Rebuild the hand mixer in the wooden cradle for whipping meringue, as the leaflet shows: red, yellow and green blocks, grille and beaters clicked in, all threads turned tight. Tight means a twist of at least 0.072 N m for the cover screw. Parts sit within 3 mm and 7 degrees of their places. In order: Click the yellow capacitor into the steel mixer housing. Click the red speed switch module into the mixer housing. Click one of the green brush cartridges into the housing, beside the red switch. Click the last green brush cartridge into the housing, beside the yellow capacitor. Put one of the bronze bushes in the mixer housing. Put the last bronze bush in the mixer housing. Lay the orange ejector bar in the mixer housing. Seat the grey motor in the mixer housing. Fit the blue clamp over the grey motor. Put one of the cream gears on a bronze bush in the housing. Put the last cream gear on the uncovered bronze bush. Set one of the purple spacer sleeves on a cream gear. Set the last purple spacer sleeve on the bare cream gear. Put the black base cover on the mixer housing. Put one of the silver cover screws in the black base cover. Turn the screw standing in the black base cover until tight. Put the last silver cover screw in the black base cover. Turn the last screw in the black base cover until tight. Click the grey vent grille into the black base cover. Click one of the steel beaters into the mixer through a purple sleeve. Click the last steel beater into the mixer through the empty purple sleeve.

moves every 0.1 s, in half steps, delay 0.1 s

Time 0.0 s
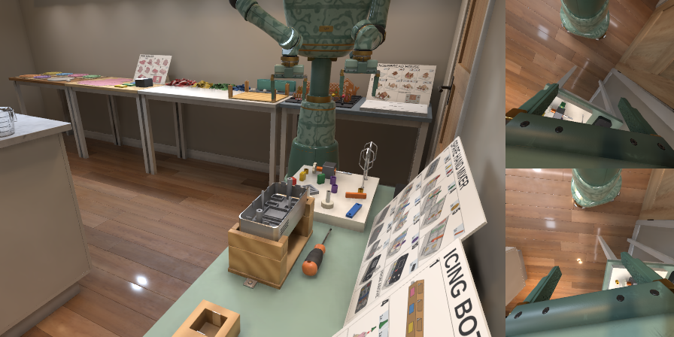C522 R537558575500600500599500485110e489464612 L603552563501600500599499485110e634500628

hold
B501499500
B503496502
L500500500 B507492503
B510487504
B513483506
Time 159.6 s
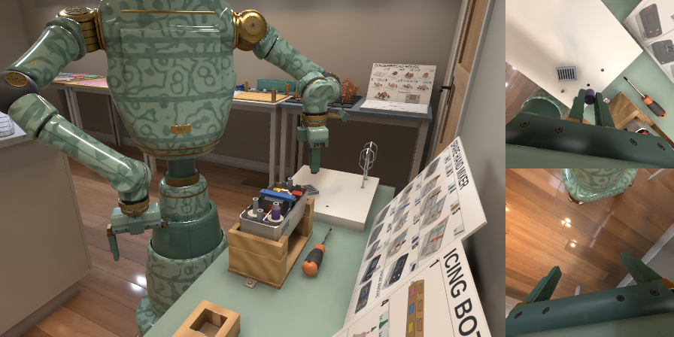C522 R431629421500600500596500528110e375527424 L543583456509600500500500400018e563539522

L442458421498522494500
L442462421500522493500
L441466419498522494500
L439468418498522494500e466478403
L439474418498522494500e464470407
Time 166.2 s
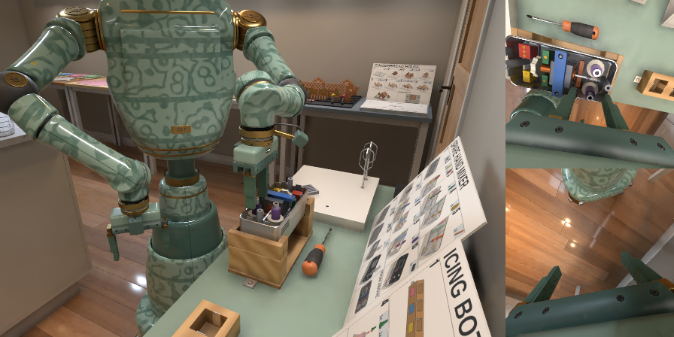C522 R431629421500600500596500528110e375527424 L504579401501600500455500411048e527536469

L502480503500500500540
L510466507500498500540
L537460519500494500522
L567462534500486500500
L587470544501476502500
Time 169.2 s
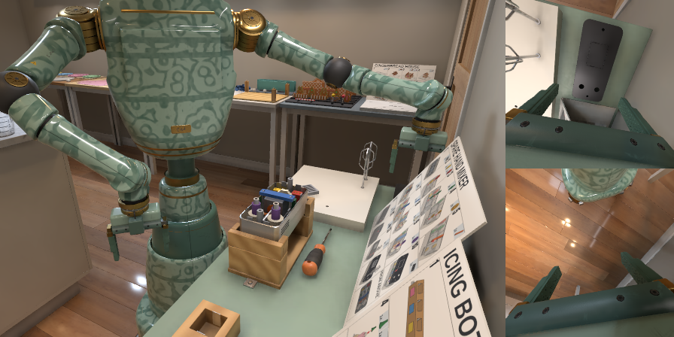C522 R431629421500600500596500528110e375527424 L618592461499600500589501455110e568526512

L503514500
hold
hold
hold
hold
R498510501e504508495 L500510500e498520497
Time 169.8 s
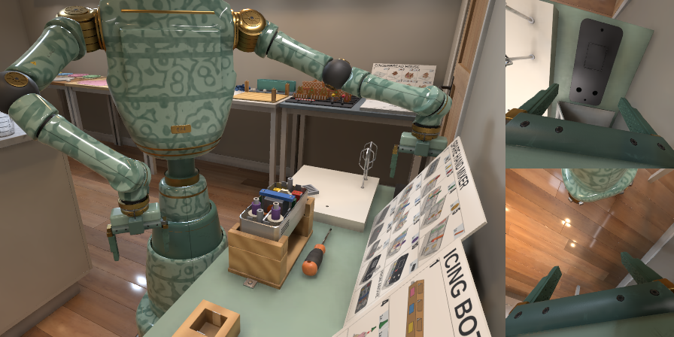C522 R431629421500600500596500528110e375527424 L618594461500600500589500455110e568527511

R498528501e507520490 L500528500e498542497
R500544500e509534488 L497546500501500502500e499554498
R500550500e509540488 L500550500e499556498
R501548502e509540488 L500548500e500554500
R500538500e505534486 L500538500e502550506
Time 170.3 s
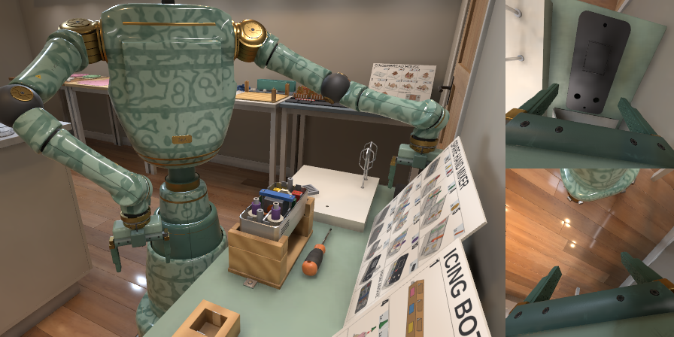C522 R431640421500600500596500528110e377536421 L618605460500600501589501455110e567540510

R500524500e502522486 L498524501e506542511
Re503506490 L500506500e503518508
Le498502501
hold
R498500501 L497502502500500500500
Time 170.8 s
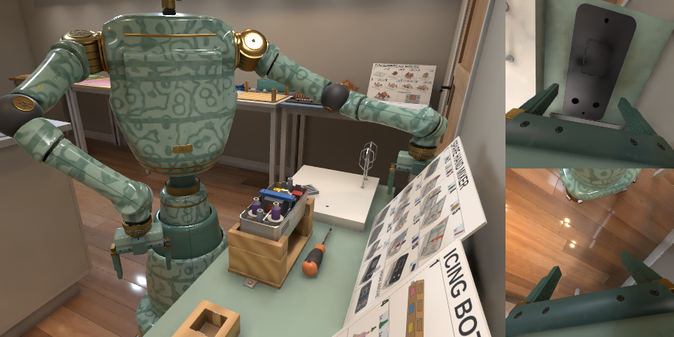C522 R431643421500600500596500528110e378538419 L618608460500600500589500455110e568545511

hold
hold
hold
L500498500
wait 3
L500518503
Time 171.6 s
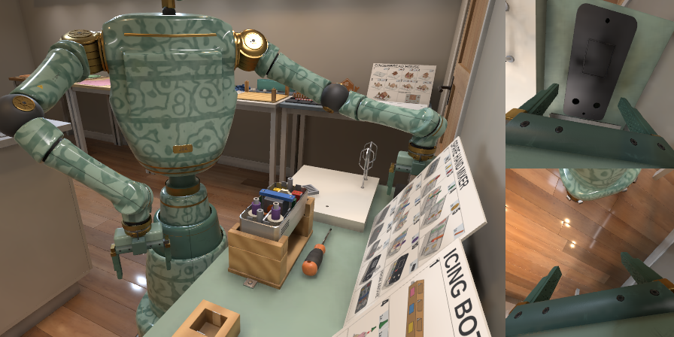C522 R430643420500600500596500528110e378538419 L618608460500600500589500455110e568545512

L500536503
L501538502499500498500
L500530500
L498518501
hold
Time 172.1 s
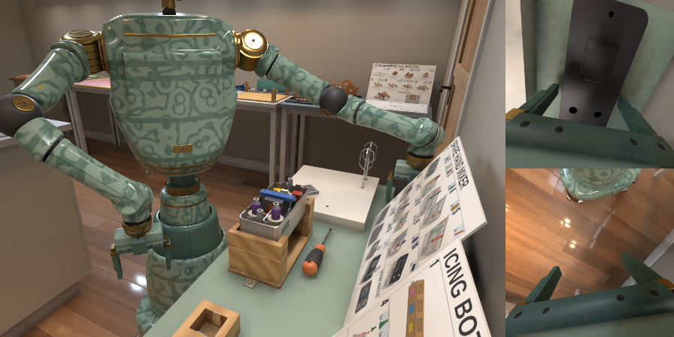C522 R430643420500600500596500528110e378538419 L618616461500600500589500455110e566547509

hold
L501498502
hold
L500498500500500500470
hold
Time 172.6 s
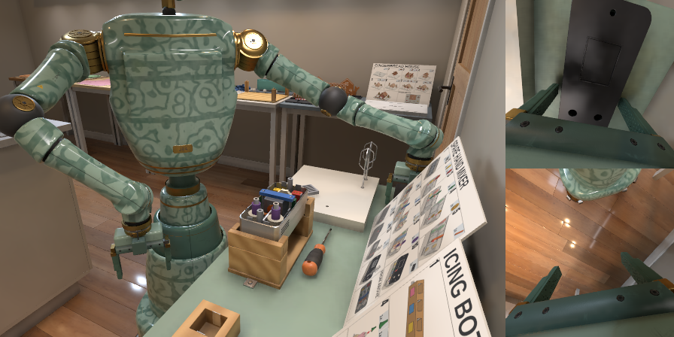C522 R430643420500600500596500528110e378538419 L618616461500600500589500455093e566547509

hold
hold
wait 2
L498480501
L498458501
L501430502
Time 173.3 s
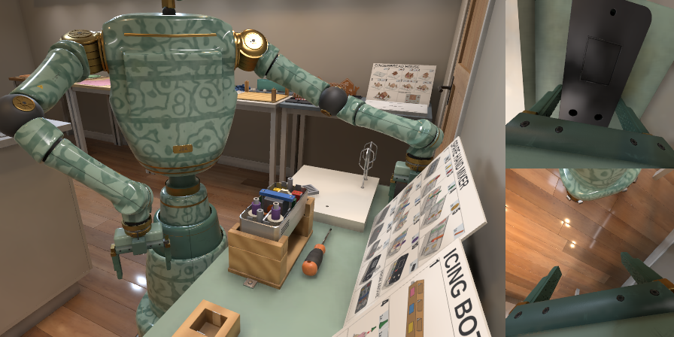C522 R431643420500600500596500528110e378538419 L618612461501600500589499455091e567547511

L500408500
L500394500
L500392500500500503500
L500390500
L500388503
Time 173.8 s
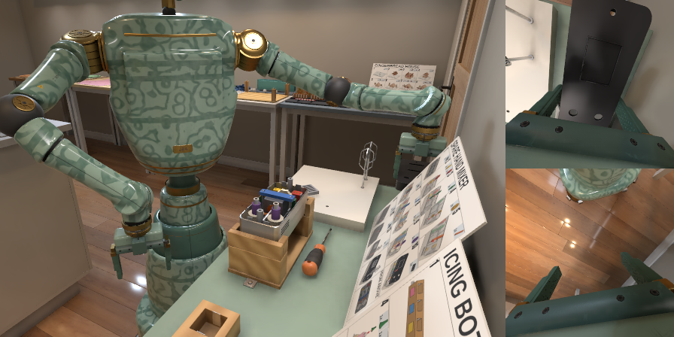C522 R430643420500600500596500528110e378538419 L618585461500600499589499455091e572538516

L498388501
L500390500
L499390498
L492394493
L465422474e507456487
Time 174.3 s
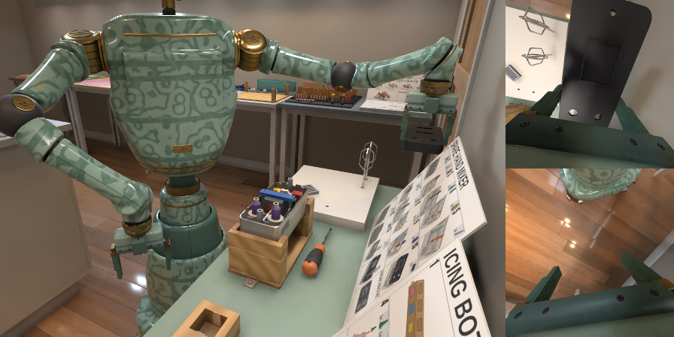C522 R431643420500600500596500528110e378538419 L618557460500600500589500455091e575525514

L437458450e502474486
L420488438
L416508433
L416516433
L414518435
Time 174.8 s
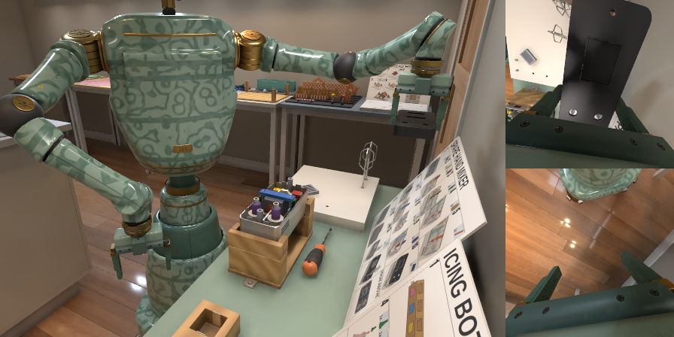C522 R430643420500600500596500528110e378538419 L600553446501600500589499455091e574523508

L413516433
L413516433
L416516433500500500500
L416516433e472518441
L414516435e468518439
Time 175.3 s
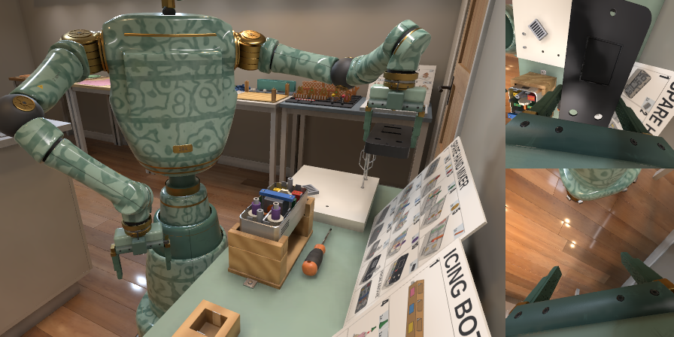C522 R431643420500600500596500528110e378538419 L576558426501600500589499455091e569526495

L414516435e463516438
L417516435
L416516436
L416516436
L417516435
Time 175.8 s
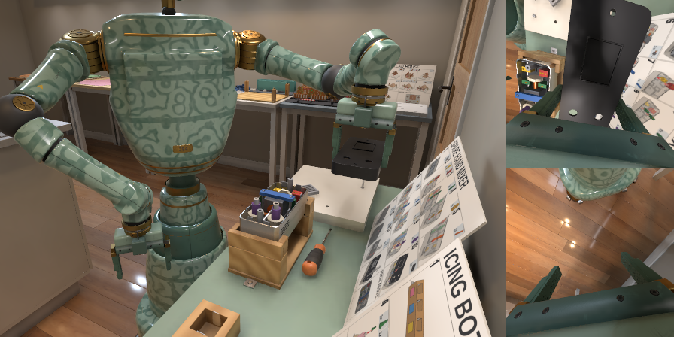C522 R430643420500600500596500528110e378538419 L555563410500600500589500455091e557529478

L421516437
L427520445
L442526457e446516459
L458530469
L478528484
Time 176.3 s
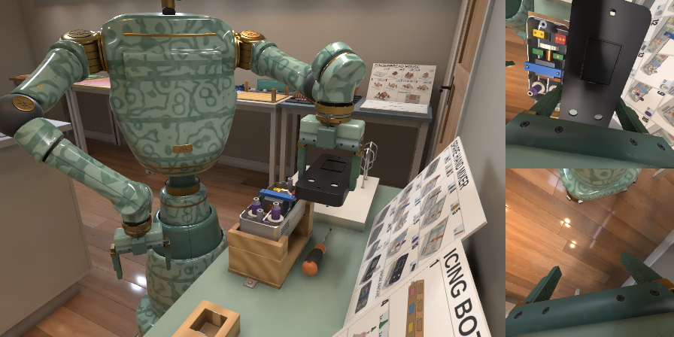C522 R430643420500600500596500528110e378538419 L537569396500600500589500455091e543532465

L494522495
L500512500
hold
hold
hold
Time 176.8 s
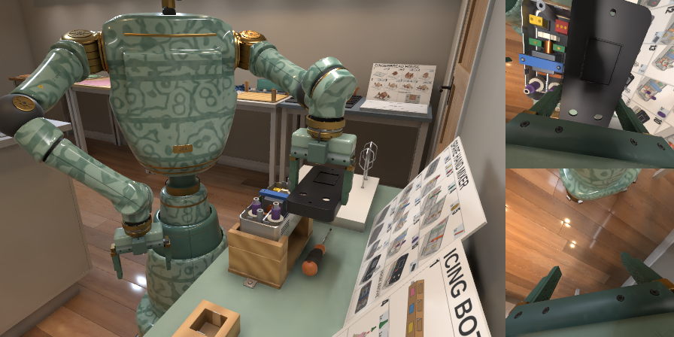C522 R430643420500600500596500528110e378538419 L535573394500600500589500455091e541533465

hold
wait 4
L485500509
L466500518
L444500528
L427500536
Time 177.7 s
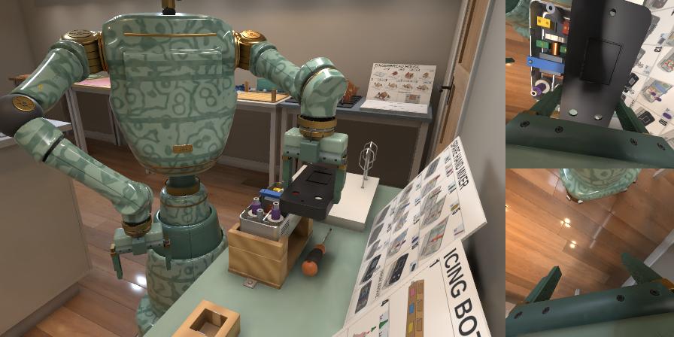C522 R430643420500600500596500528110e378538419 L526573398501600499589499455091e543535466

L420500541
L425504540503502500500
L448518527
L471532515
L488532507
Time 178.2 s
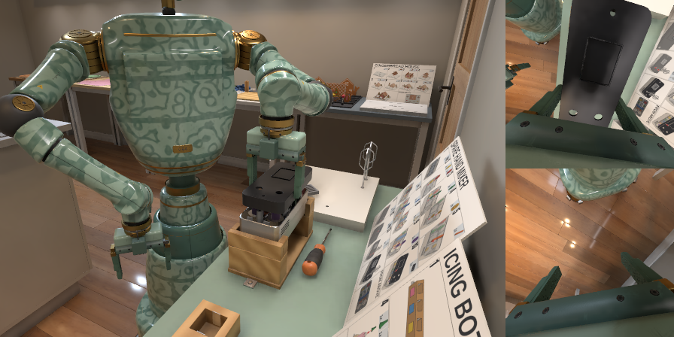C522 R430643420500600500596500528110e378538419 L513577405501600500589499454091e543539468

L497522502
L498510501
hold
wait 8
L500500500
L502502499
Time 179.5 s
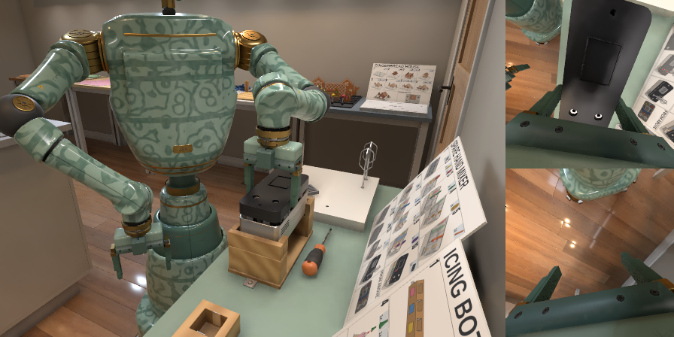C522 R430643420500600500596500528110e378538419 L512581405501600500589499454091e542541469

L501504502
hold
L500502500
L500502500
L498504501
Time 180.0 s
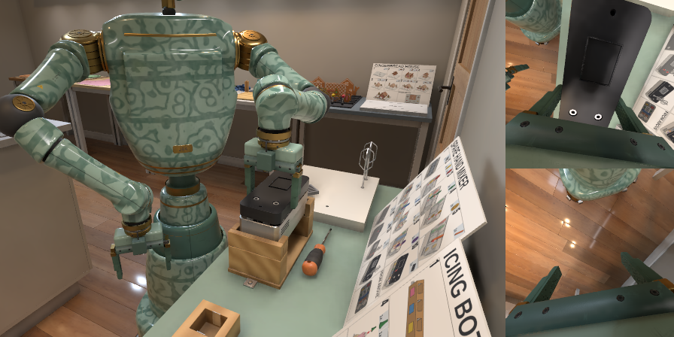C522 R430643421500600500596500528110e378538419 L513582405500600500589500454091e542541469

L500498500
hold
hold
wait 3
L500498503
hold
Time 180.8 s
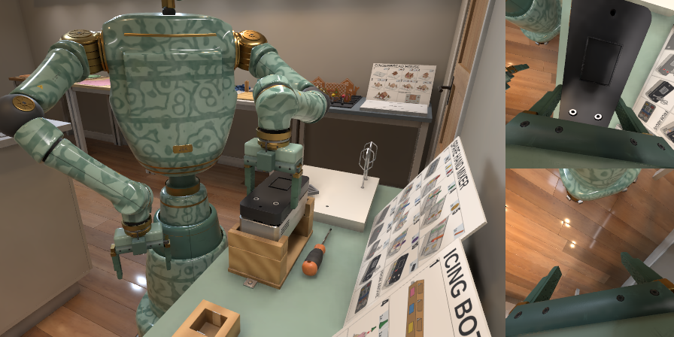C522 R430643420500600500596500528110e378538419 L513581405501600500589499454091e542541469

hold
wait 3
L497496500
hold
L498500501
L500504503
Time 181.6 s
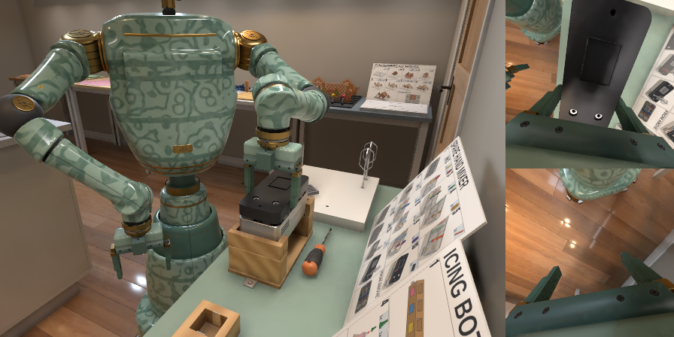C522 R430643420500600500596500528110e378538419 L512582405501600500589499454091e542541469

hold
L500498500
hold
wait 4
L500498503
hold
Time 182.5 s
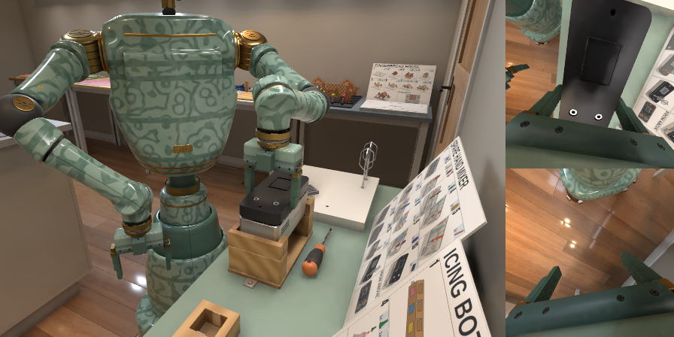C522 R430643420500600500596500528110e378538419 L512582405501600500589499454091e542541469

hold
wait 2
L500496500500500497500
L499494498498500494500
L497494500496500495500
L498500501498500497500
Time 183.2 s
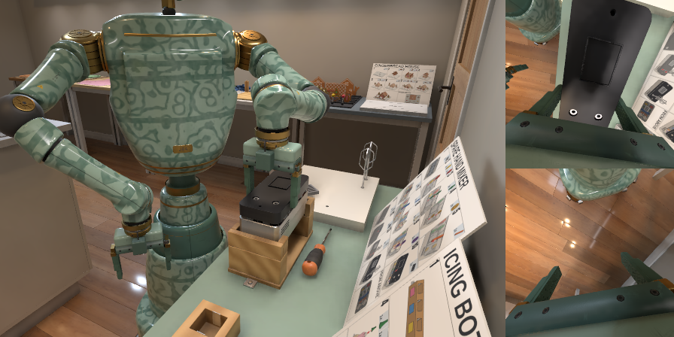C522 R430643420500600500596500528110e378538419 L512581405503600499589496454091e542541469

L501502502
L502500499
L500500500
hold
hold
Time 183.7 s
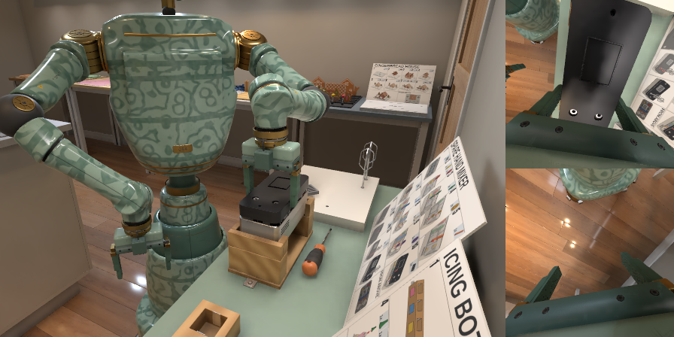C522 R430643420500600500596500528110e378538419 L512581405504600498589496454091e542541469

hold
hold
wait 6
L500500500501500502500
L500500500504500505500
L500500500505500506500
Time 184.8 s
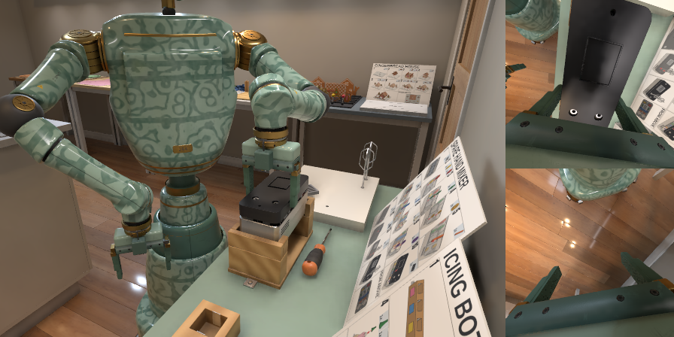C522 R430643421500600500596500528110e378538419 L512581405502600499589498454091e542541469

L502504499
L500506500
L500498500500500500500
hold
hold
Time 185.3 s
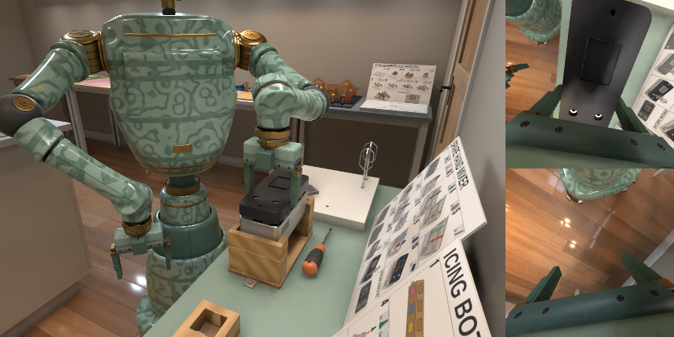C522 R430643420500600500596500528110e378538419 L512581404501600500589499454091e542541468

hold
hold
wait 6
L501500504
L499502508
L499504508
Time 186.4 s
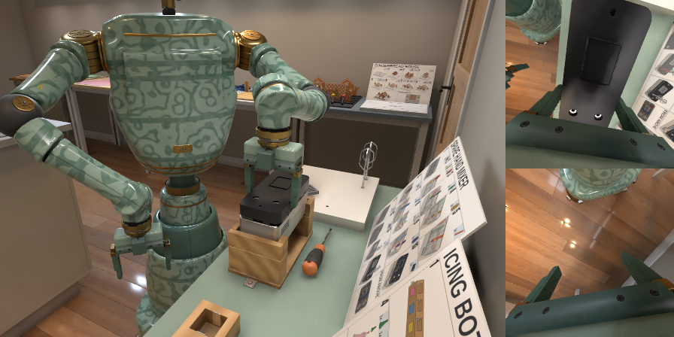C522 R430643420500600500596500528110e378538419 L512581405501600499589499454091e543541469

L500504503
L500506500
L500500500500500500500
hold
hold
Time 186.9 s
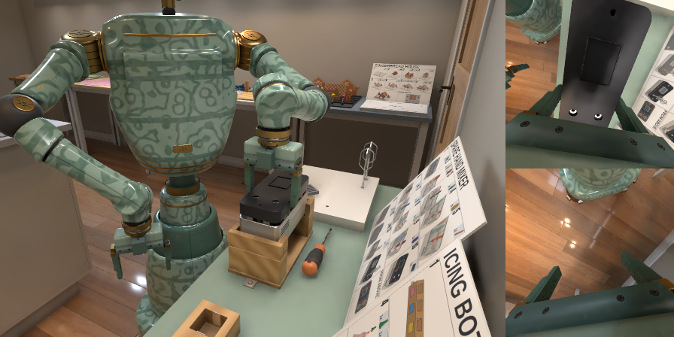C522 R430643420500600500596500528110e378538419 L513581405501600499589499454091e543541469

hold
hold
hold
L500500500502500499500
hold
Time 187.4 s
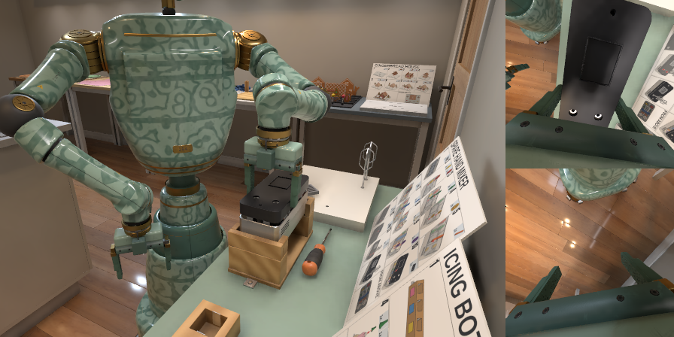C522 R430643420500600500596500528110e378538419 L513581405501600500589499454091e543541469

hold
hold
hold
L498498501501500502500
L498496501504500505500
L498496501505500506500
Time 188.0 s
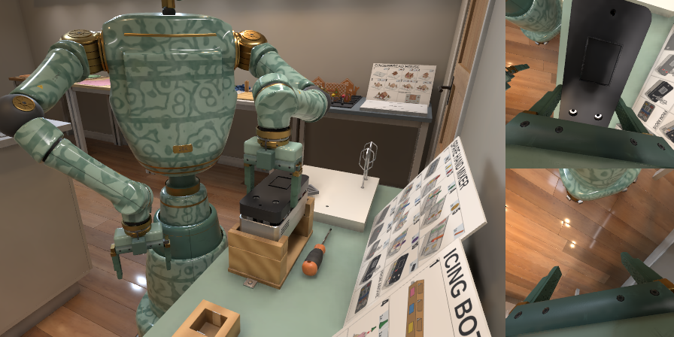C522 R430643420500600500596500528110e378538419 L512581405499600501589501454091e543540469

L500498500
L498500501
L500500503
L500500503500500497500
L501500502498500494500
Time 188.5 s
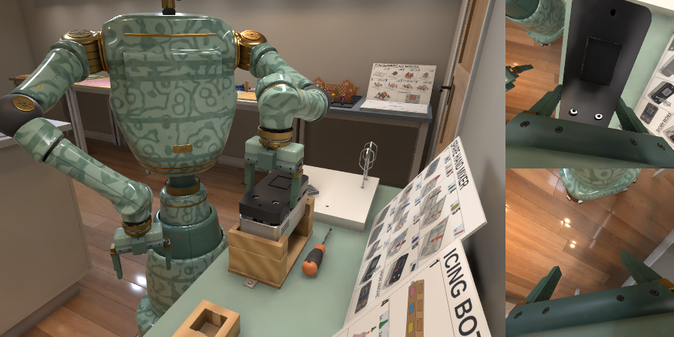C522 R430643420500600500596500528110e378538419 L512581405498600502589502454091e543540469

L500500500
L502500499498500497500
L502502499
L500504500
L498504501
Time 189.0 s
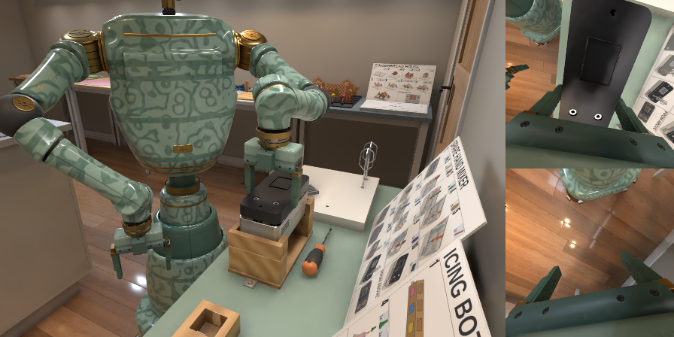C522 R430643420500600500596500528110e378538419 L513581405501600500589499454091e542541469

L500498500
L498498501
hold
hold
hold
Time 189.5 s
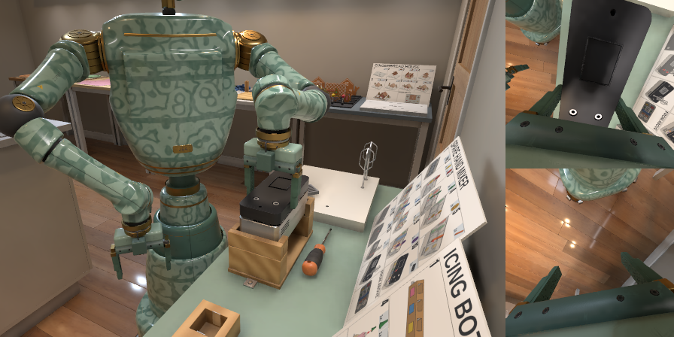C522 R430643420500600500596500528110e378538419 L512581405501600500589499454091e542541469

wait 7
L500500503
L498500504498500501500
L497498502
L499498498
L499498496
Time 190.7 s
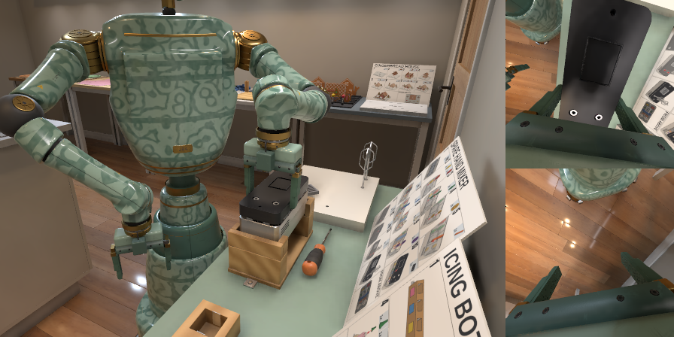C522 R431643420500600500596500528110e378538419 L512582405500600500589500454091e543541469

L502498496
L504498499
L504498502
L504498505
hold
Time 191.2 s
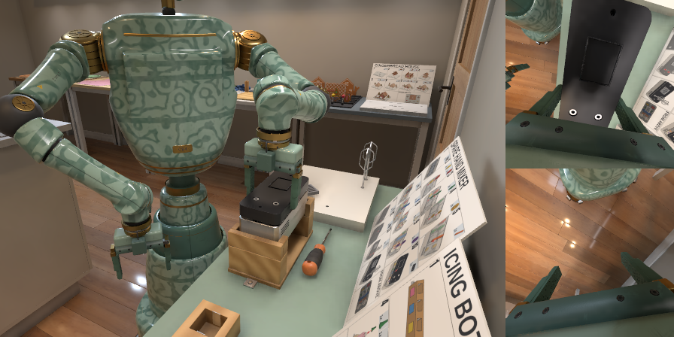C522 R430643420500600500596500528110e378538419 L512582405500600500589500455091e543541469

L501498504
L500500503
L498500501
L500500500
L500502500
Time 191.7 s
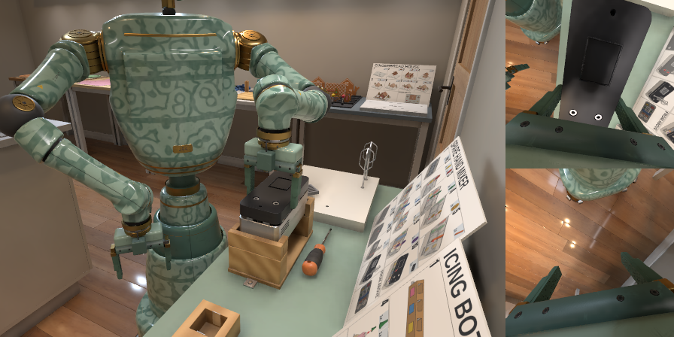C522 R430643420500600500596500528110e378538419 L513582405500600500589500454091e543541469

L500502500
L500504500
L500504500
L500504500
L501502502
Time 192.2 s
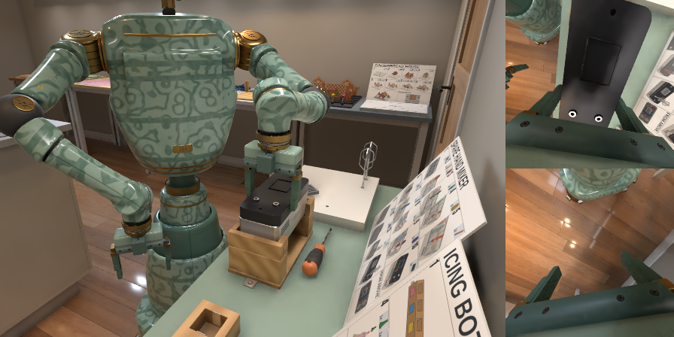C522 R430643420500600500596500528110e378538419 L512583405500600500589500455091e543542469

hold
hold
L500498500
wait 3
L500500500500500500510
L500500500500500500509
hold
hold
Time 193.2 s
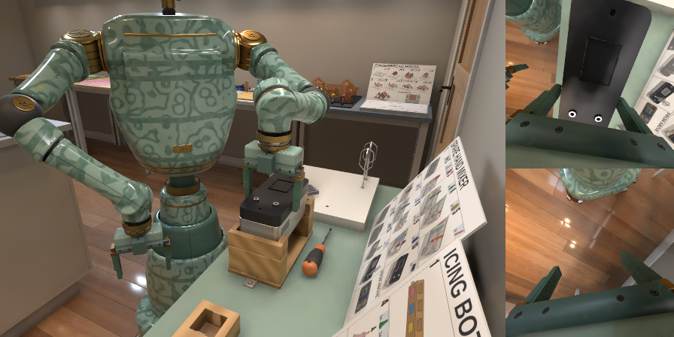C522 R430643420500600500596500528110e378538419 L513583405500600500589500455100e542542469

L500498503
hold
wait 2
L500490500
L500480500
L500476500
